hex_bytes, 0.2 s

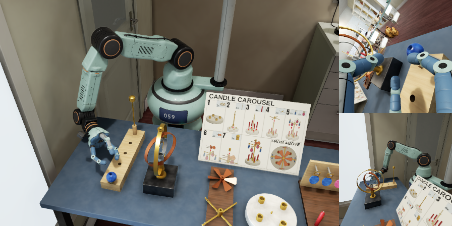R -226 830 803, 58 20 -79, -24 97 7, 46, tips 0 -31 146, 27 16 147, -27 15 147. Base. Camera 1769, 1 60 80, 100 -1 0

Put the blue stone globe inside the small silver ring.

8818B57E180E8BC92DAE3800800800800800800800800800800800800
